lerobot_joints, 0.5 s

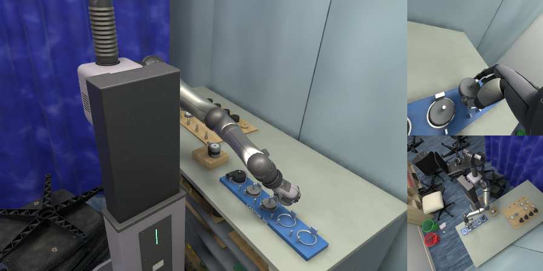R joints -39 41 42 81 -12 84 135, -415 -349 95, 19 -33 -93, -88 -47 -1, 28, tips 13 12 104, 13 69 105, 5 38 52, -9 36 47. Torso joints 809. Base. Camera -776 369 763, 63 -59 -51, -66 -75 4
{"j1.pos": -39.2, "j2.pos": 41.0, "j3.pos": 41.7, "j4.pos": 80.8, "j5.pos": -12.1, "j6.pos": 83.7, "j7.pos": 134.8, "grip.pos": 35, "thumb_x.pos": 13.1, "thumb_y.pos": 12.3, "thumb_z.pos": 104.4, "index_x.pos": 12.5, "index_y.pos": 68.8, "index_z.pos": 105.3, "middle_x.pos": 5.2, "middle_y.pos": 37.9, "middle_z.pos": 52.5, "ring_x.pos": -9.0, "ring_y.pos": 35.5, "ring_z.pos": 47.3, "t1.pos": 809.2, "forward.pos": 0.0, "left.pos": 0.0, "turn_left.pos": 0.0}

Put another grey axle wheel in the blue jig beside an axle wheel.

{"j1.pos": -41.3, "j2.pos": 35.9, "j3.pos": 44.1, "j4.pos": 71.9, "j5.pos": -9.9, "j6.pos": 76.5, "j7.pos": 136.6, "grip.pos": 16, "thumb_x.pos": 14.2, "thumb_y.pos": 29.8, "thumb_z.pos": 100.6, "index_x.pos": 14.2, "index_y.pos": 50.4, "index_z.pos": 102.5, "middle_x.pos": 5.2, "middle_y.pos": 37.9, "middle_z.pos": 52.4, "ring_x.pos": -9.0, "ring_y.pos": 35.5, "ring_z.pos": 47.2, "t1.pos": 809.2, "forward.pos": -0.1, "left.pos": 0.1, "turn_left.pos": 0.0}
